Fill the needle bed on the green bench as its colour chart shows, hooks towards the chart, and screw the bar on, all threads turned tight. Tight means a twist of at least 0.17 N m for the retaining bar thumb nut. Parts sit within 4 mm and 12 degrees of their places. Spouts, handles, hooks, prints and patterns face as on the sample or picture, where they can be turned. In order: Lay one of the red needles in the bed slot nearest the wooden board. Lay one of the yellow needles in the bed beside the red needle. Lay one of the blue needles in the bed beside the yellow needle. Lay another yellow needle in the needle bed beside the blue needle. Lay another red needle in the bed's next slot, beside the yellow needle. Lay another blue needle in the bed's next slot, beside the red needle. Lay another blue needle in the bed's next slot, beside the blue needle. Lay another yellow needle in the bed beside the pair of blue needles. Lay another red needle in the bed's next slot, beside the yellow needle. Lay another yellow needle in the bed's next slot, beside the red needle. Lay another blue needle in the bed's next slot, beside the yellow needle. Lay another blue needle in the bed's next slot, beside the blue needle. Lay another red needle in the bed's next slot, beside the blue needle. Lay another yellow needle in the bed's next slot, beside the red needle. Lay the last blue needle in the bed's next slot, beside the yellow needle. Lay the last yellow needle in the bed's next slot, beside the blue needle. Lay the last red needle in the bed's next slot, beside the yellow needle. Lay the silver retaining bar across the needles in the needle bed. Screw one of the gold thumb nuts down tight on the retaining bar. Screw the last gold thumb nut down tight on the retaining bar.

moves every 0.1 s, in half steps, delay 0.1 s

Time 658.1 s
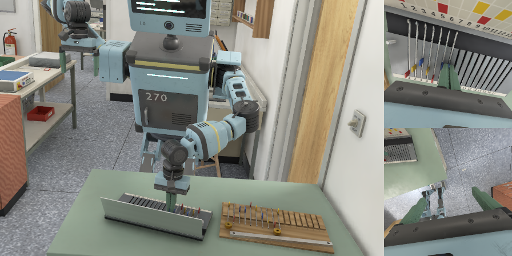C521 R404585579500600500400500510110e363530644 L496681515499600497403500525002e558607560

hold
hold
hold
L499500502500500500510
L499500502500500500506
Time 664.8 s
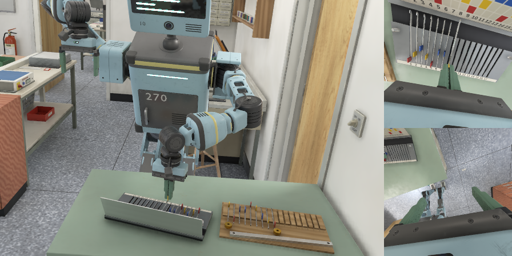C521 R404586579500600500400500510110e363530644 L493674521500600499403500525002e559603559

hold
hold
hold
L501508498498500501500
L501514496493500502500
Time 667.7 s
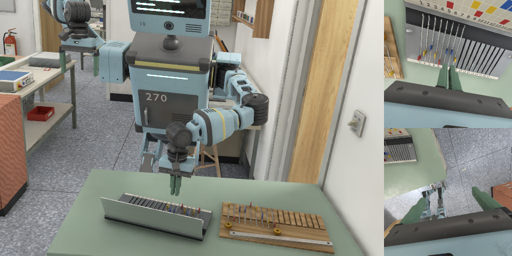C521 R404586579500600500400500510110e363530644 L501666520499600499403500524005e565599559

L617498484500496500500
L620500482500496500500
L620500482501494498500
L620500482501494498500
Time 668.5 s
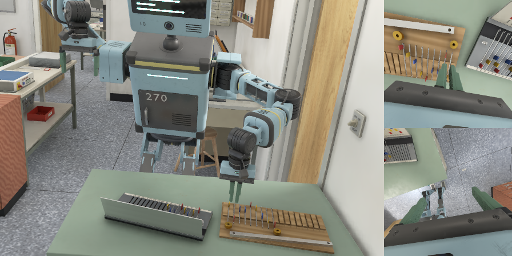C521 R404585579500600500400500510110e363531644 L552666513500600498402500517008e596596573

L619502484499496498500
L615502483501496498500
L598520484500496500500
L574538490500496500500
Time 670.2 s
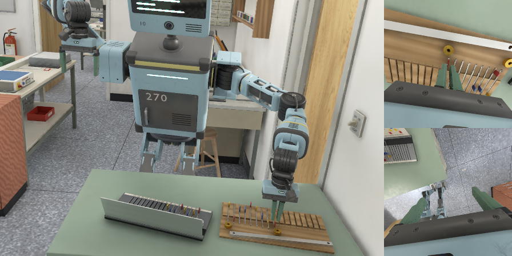C521 R404585579500600500400500510110e363530644 L584678507500600498401500513008e604601580

L499524498
L500516500
hold
L502502501500500500492
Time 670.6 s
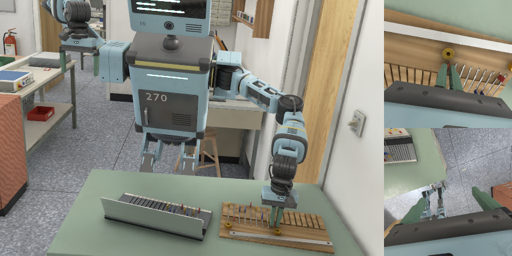C521 R404585579500600500400500510110e363530644 L584683507500600499401500513008e602604579

hold
L500500500
hold
L500492500
L500476500
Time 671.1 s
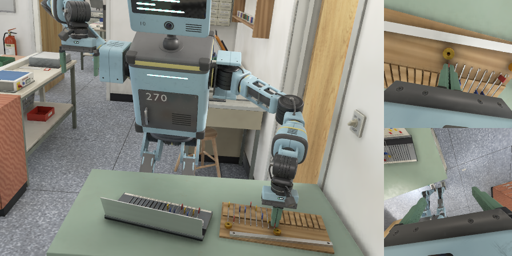C521 R404585579500600500400500510110e363530644 L584683507500600499401500513002e602604579

L498458499e509474505
L496446501500504500500
L482442503500518500500
L460448507502538501500
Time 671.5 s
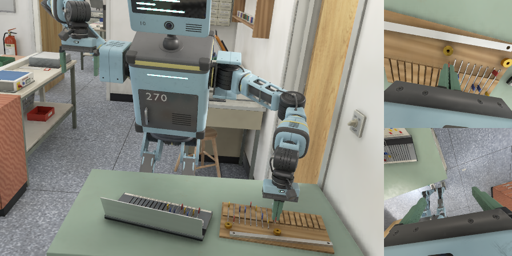C521 R404585579500600500400500510110e363530644 L584675507500600499401500514002e603600580

L443460511502556501500
L432480514502568501500
L427494514502574501500
L425500514502576501500
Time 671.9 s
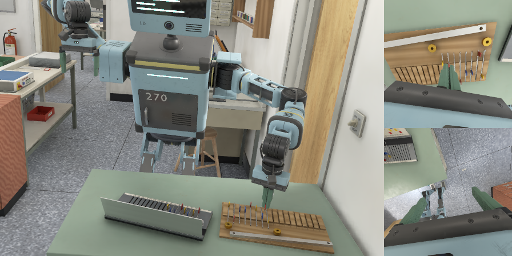C521 R404585579500600500400500510110e363530644 L571666509500600499417500555002e602596578

L425502516500574500500
L425502516500574500500e478494481
L425500516502574501500
L427498514502574501500
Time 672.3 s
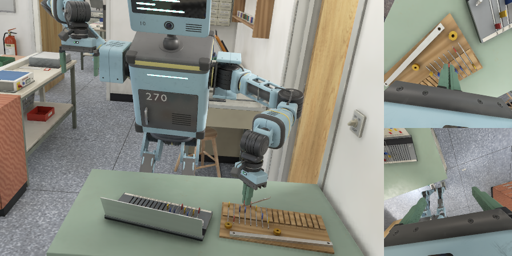C521 R404586579500600500400500510110e363530644 L557667512500600499453501588002e599596575

L427500514499574502500
L427500514499574502500
L425500514500574500500
L425500514500574500500
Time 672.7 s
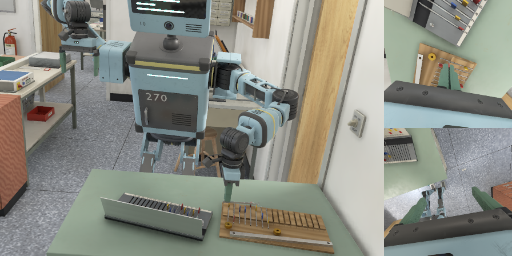C521 R404585579500600500400500510110e363530644 L541666515500600499506501600002e593597571

L427500514500574500500
L427500514500574500500e457494477
L425500514500574500500
L425498514500574500500
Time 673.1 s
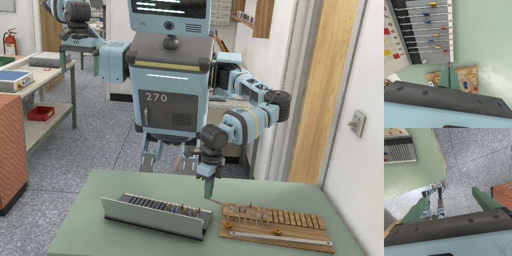C521 R404585579500600500400500510110e363530644 L525666518500600499558501582002e584597566

L427500516500574500500
L427500514499574502500
L425500514499574502500
L425500514500576500500
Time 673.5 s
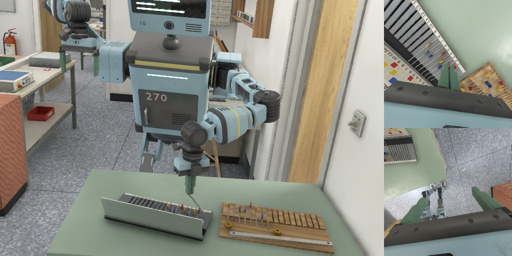C521 R404585579500600500400500510110e363530644 L509666522500600498592501539002e574597562

L429508515500572500500
L433526514499566502500
L451538511499550502500
L476542505500526500500
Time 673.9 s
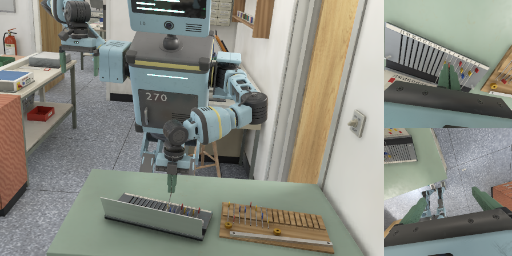C521 R404585579500600500400500510110e363530644 L492670525498600499598501482002e560600559

L494532500500508500500
hold
L500502500
hold
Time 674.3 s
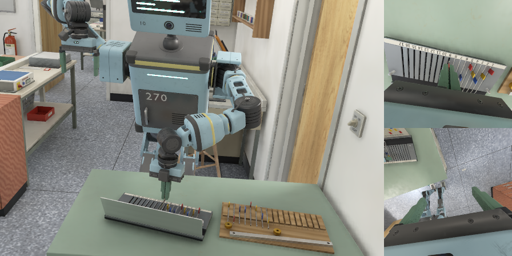C521 R404585579500600500400500510110e363530644 L490675525498600499597501475002e559603559

hold
L500508500496500501500
L500516500493500502500
L500520500493500502500
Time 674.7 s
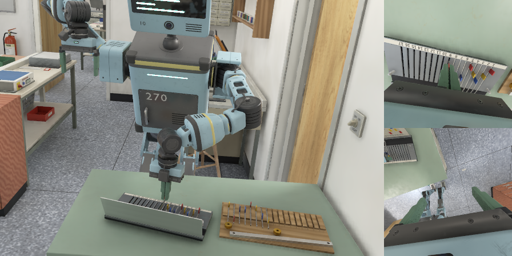C521 R404585579500600500400500510110e363530644 L490676525498600497597501475002e559603559

L501518498493500502500
L500518500
L500516500
L501510504
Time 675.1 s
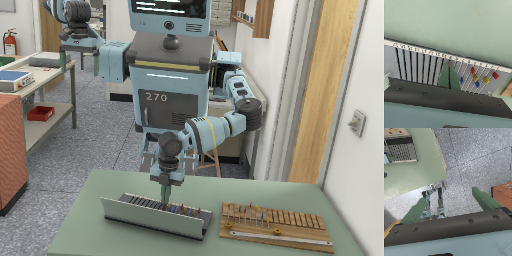C521 R404585579500600500400500510110e363530644 L490680525497600493597501475002e560605560

L502508509
L500504506502500499500
L500504506507500498500
L500504506509500498500
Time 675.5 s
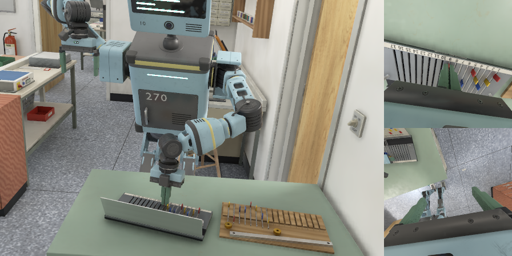C521 R404585578500600500400500510110e363530644 L490681526497600494597501475002e560605560

L501504504509500498500
hold
hold
L500504506502500499510
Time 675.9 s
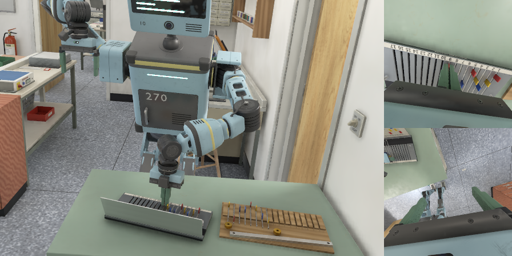C521 R404586579500600500400500510110e363530644 L490682525498600497597501475002e559606560

L500504506502500499506
L499498502500500500500
L501482498
L501466498e506476495
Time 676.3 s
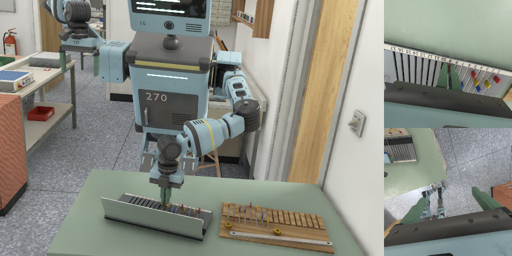C521 R404585579500600500400500510110e363530644 L490681526498600498597501475005e559605560

L502452499500498500500e508468494
L509446498500492500500
L526444495500472500500
L546450492501452498500
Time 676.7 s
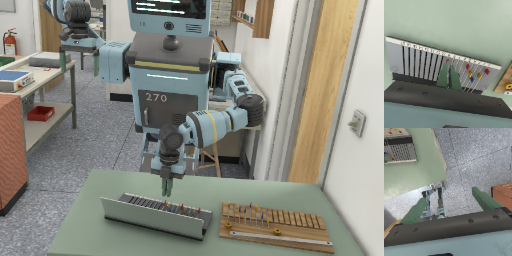C521 R404585579500600500400500510110e363531644 L492671526498600497598501480005e561600559

L560470492502436499500
L569488491502428501500
L571500491500426500500
L571500491500426500500
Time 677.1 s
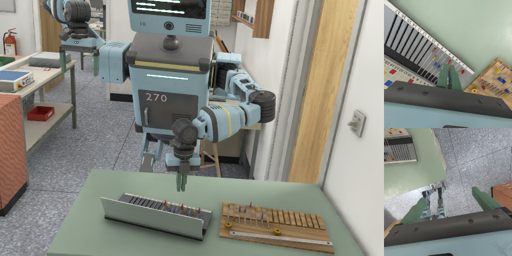C521 R404585579500600500400500510110e363531644 L505666524499600498596501528005e571597561

L571500491501426498500
L572500489501424498500e546494520
L570502489500424500500e546494521
L569500491500426500500e547496524
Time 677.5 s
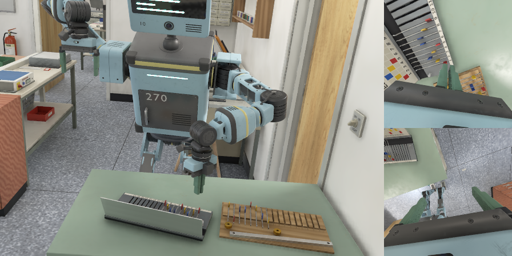C521 R404585579500600500400500510110e363531644 L520666522501600498567501574005e582596565

L571502491502426501500e543500523
L571500491500426500500e543498525
L570500489500426500500
L569500491500426500500
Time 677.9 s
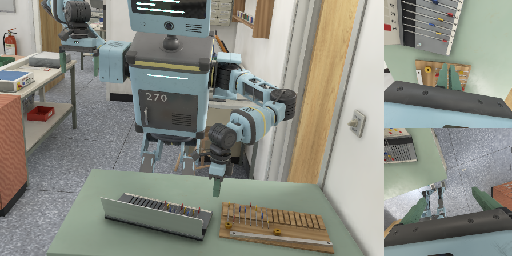C521 R404585579500600500400500510110e363530644 L536666520500600499518501598005e592596570

L569500491500426500500
L569498491500426500500
L570500489500426500500
L570502489500426500504
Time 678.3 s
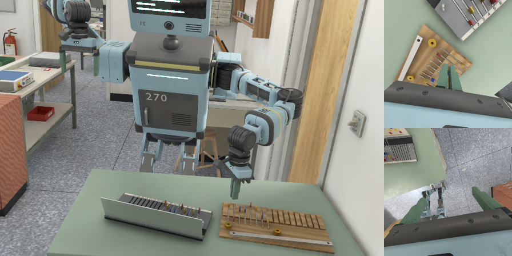C521 R404585579500600500400500510110e363530644 L551666518500600500463500593005e599596575

L569500491500426500500
L571500491498426499500e525492522
L571500491499426498500
L570502489498426499500
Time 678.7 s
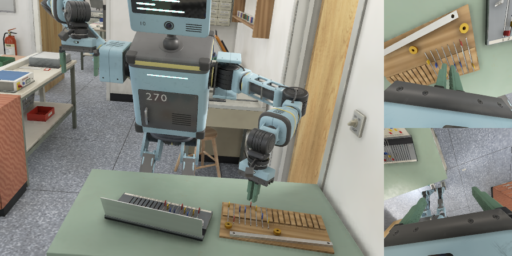C521 R404585579500600500400500510110e363530644 L566666516500600499420500560008e605596581

L565518490500432500500
L557532491500440500500
L537540496500462500500
L515538498498484499500
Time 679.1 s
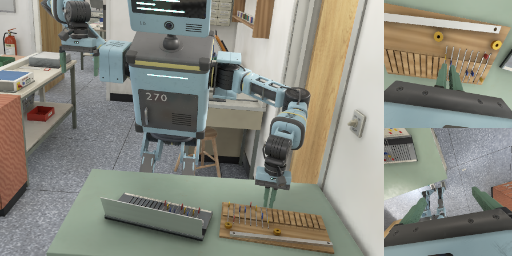C521 R404585579500600500400500510110e363530644 L580672514499600499401499514008e608598584

L502524499
hold
hold
hold
L499508496
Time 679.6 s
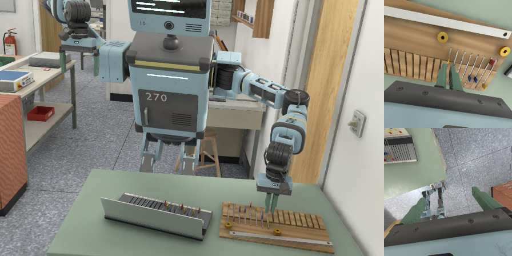C521 R404585579500600500400500510110e363530644 L580675514500600499401500513008e608599584

L500518494501500498500
L500526494
L500528494
L499526496
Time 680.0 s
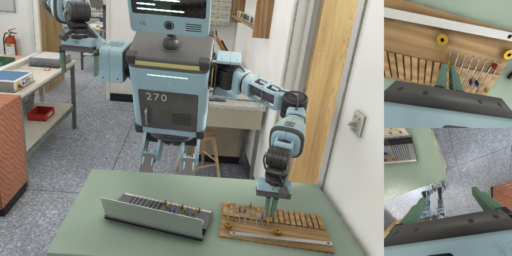C521 R404585579500600500400500510110e363530644 L580679512500600499401501513008e606601582

L501522498
L500512500
L499504502500500500492
hold
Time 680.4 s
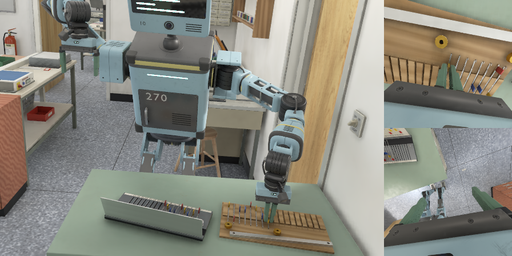C521 R404585579500600500400500510110e363530644 L580682512500600499401501513008e605603582

L500500500
hold
L500498500
L500484500
L498468499
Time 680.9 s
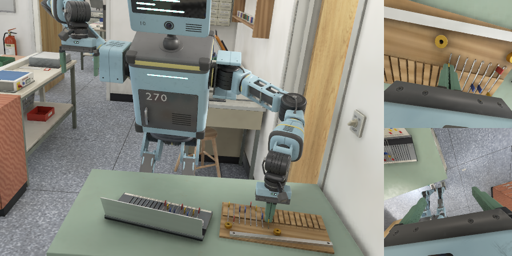C521 R404585579500600500400500510110e363530644 L580682512500600499401501513002e605603582

L496452499500502500500
L492444500500508500500
L472444502500528500500e504472499
L451452505502550501500e496474493
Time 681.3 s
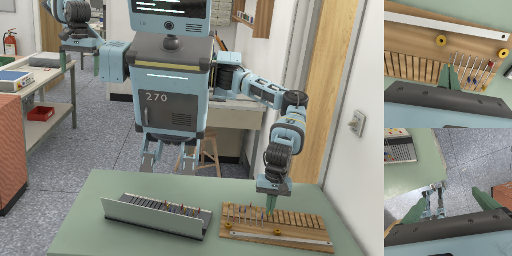C521 R404585579500600500400500510110e363530644 L579673512500600499401501515002e607599583

L436470507502564501500
L427488508502570501500
L424498510502574501500
L425500508502574501500
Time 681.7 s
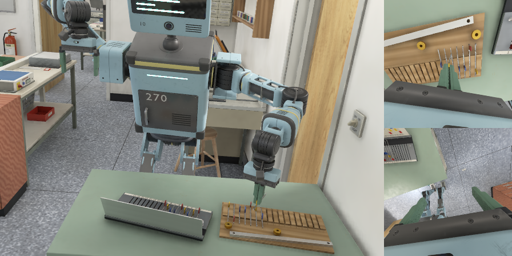C521 R404585579500600500400500510110e363531644 L566666514500600499417501556002e604596580

L426500506500574500500
L425500508500574500500
L427500508500574500500e467496476
L427500508502574501500e463496475
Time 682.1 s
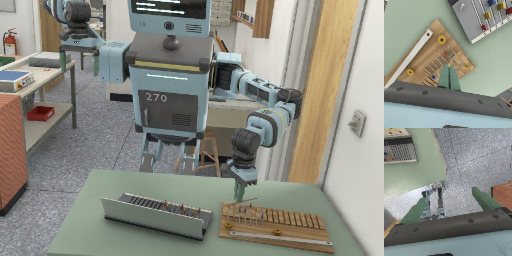C521 R404585579500600500400500510110e363531644 L550666515501600499459501591002e598597575

L425500508502574501500e460498474
L425502508500574500500e458502473
L425500508499574502500e459500476
L425500508500574500500
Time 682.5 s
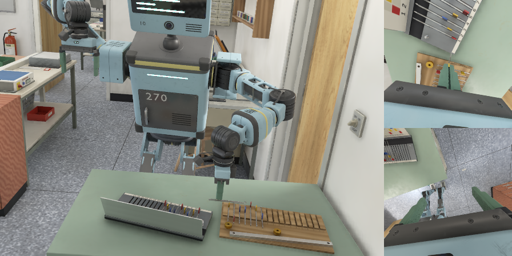C521 R404586579500600500400500510110e363530644 L534666517501600499513501599002e590596569

L425498508500576500500
L425500508500576500500
L427500508500574500500
L427500508500574500500
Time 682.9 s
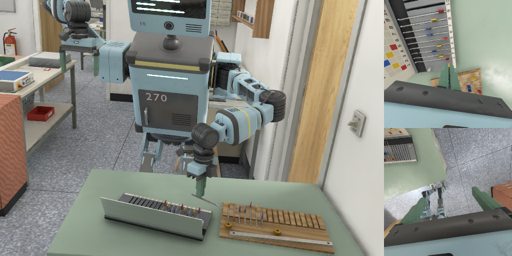C521 R404585579500600500400500510110e363530644 L518666518500600499564501577002e579597564

L426500506499574502500
L426500506499574502500
L425500508498574499500
L425502508498574499500
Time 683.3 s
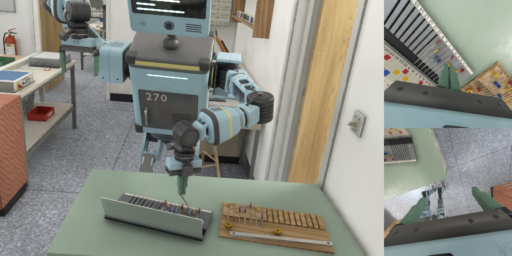C521 R404585579500600500400500510110e363530644 L502666520499600498595501532002e568598560

L431518507499568502500
L440534506499560502500
L463542504500538500500
L485538502500516500500
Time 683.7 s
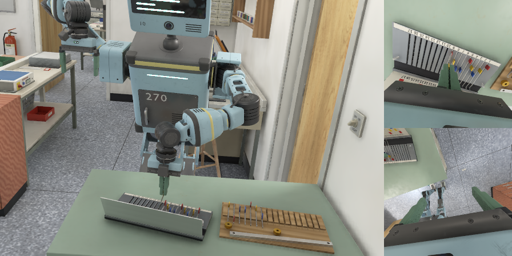C521 R404585579500600500400500510110e363530644 L487670522498600498598501482002e555600558

L498524501
hold
hold
hold
